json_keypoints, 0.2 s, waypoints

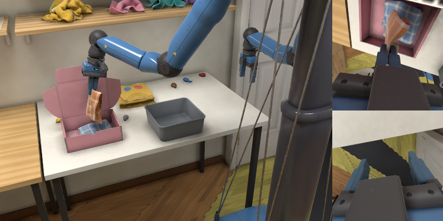R 498 -192 903, 0 0 -100, 100 0 0, 81. L 457 610 1001, -1 25 -97, 0 -97 -25, 6. Base. Camera -831 763 1584, 82 -31 -48, -37 -93 -3
{"right": {"points": [497.2, -191.6, 1023.2, 447.3, -192.1, 903.1, 547.9, -192.0, 903.4]}, "left": {"points": [457.6, 579.6, 1117.0, 456.6, 597.3, 997.5, 456.6, 622.8, 1004.2]}, "base": [0.0, 0.0, 0.000]}

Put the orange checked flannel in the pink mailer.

{"right": {"points": [497.1, -191.6, 1023.2, 447.4, -192.2, 902.9, 547.9, -192.1, 903.4]}, "left": {"points": [456.3, 641.0, 1073.6, 457.5, 655.8, 953.8, 457.4, 681.8, 959.9]}, "base": [-0.2, 0.5, 0.000]}
